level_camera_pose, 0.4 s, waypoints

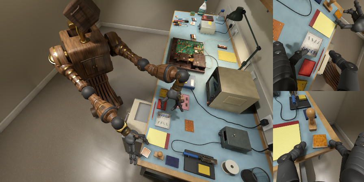R 46 861 205, 67 56 -49, -54 -8 -84, 65, tips 0 -45 145, 23 103 129, 0 38 147, -23 103 129. L 210 744 429, -25 88 -40, -95 -31 -9, 59, tips 0 39 145, 23 -98 133, 0 -37 147, -23 -102 129. Camera 1713, 0 79 61, 100 0 0
R511715301567556451446492416065t500500500i500500500m500500500r500500500 L552686357475588460405469491059t500500500i500500500m500500500r500500500

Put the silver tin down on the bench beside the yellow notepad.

R496704295567556451446492416058t500506500i500501499r500501499 L552686357475588460405469491060i500496496r500501501
